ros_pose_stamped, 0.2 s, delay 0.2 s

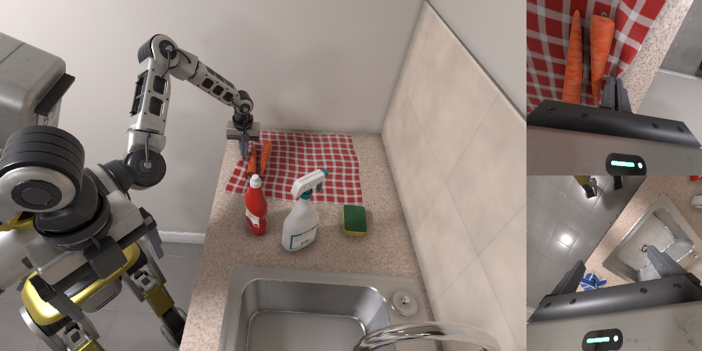R 340 37 410, 0 0 -100, 0 100 0, 110. L -22 617 42, 0 0 -100, -79 -62 0, 2. Base. Camera 623 20 822, -47 51 -72, 73 68 0
right_pose: {position: {x: 0.3398, y: 0.0370, z: 0.4099}, orientation: {x: 0.000, y: 1.000, z: 0.000, w: 0.000}}
right_gripper: {position: 0.1100}
left_pose: {position: {x: -0.0222, y: 0.6168, z: 0.0416}, orientation: {x: 0.899, y: -0.438, z: -0.002, w: 0.000}}
left_gripper: {position: 0.0024}
base: {forward: 0.0000, left: 0.0000, turn_left: 0.000}

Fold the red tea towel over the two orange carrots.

left_pose: {position: {x: 0.0223, y: 0.6518, z: 0.0719}, orientation: {x: 0.899, y: -0.437, z: -0.001, w: 0.001}}
left_gripper: {position: 0.0041}
base: {forward: 0.0000, left: -0.0001, turn_left: 0.000}
